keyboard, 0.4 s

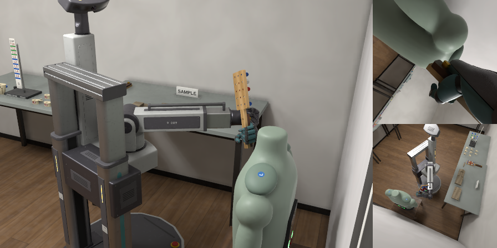R 226 709 1462, -79 7 -61, 61 -6 -79, 0, tips 17 47 112, 19 32 73, 5 28 74, -5 29 66, -13 24 79. Base. Camera 1673, 1 40 92, 100 -2 0

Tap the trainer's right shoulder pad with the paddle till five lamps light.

> d49 f71 w56 i3 e1 l23 index 0 0 2
